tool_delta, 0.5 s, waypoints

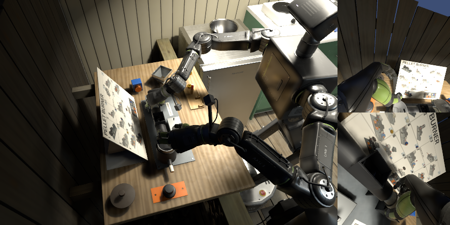R -79 886 780, -8 92 37, -97 1 -24, 40, tips 15 9 125, 15 85 126, 6 44 74, -10 40 66, -22 39 59. L -1 631 445, -38 64 67, 87 0 49, 46, tips 15 -16 124, 23 -77 126, 6 -78 125, -10 -40 66, -22 -39 60. Base. Camera 970, 0 77 64, 100 0 0

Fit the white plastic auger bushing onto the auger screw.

R477499507501571500500t500500500i500500500m500500499r500500500l501499500 L500500500500500500501t500500500m500499500r500500499l500500499 B500500500
